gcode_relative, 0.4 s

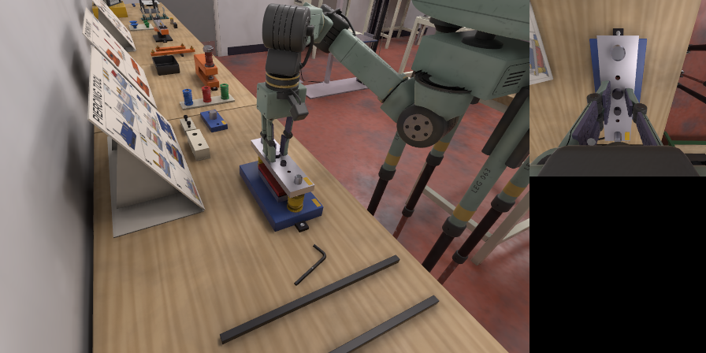R 618 -59 121, 1 -2 -100, -100 0 -1, 24. Base. Camera 870 406 477, -33 -69 -64, -91 41 3

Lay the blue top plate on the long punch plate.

G91 G1 X0.1 Y0.0 Z3.2 A0.0 B0.0 C0.0 S26.3
